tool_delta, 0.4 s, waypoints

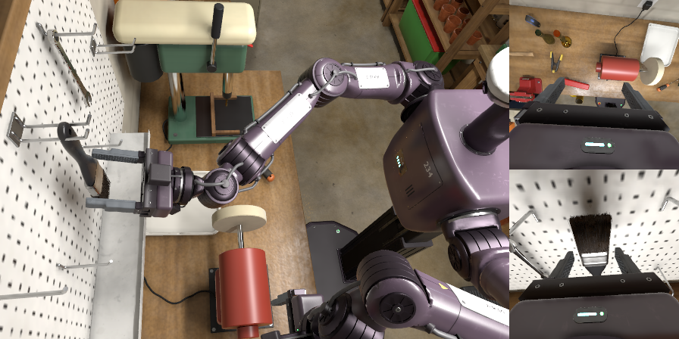R -201 556 261, -95 -31 -9, 9 1 -100, 78. L 125 695 30, -26 97 -2, -9 0 100, 110. Camera 2122, 9 88 46, 99 -11 0

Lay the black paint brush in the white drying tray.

R500499500500500500460 L500500500
